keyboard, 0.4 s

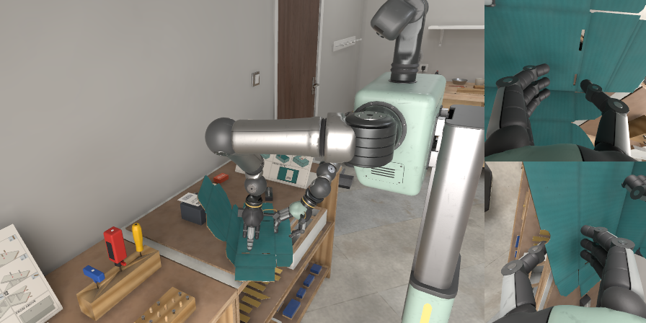R 141 813 1154, -57 82 4, -82 -57 7, 50, tips 0 -35 145, 23 33 146, 0 33 147, -23 33 146. L 5 780 1053, -10 100 1, -8 0 -100, 49, tips 0 34 145, 23 -33 147, 0 -33 146, -23 -33 146. Base. Camera 1654, -1 40 92, 100 3 0

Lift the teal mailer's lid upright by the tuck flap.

L> f28
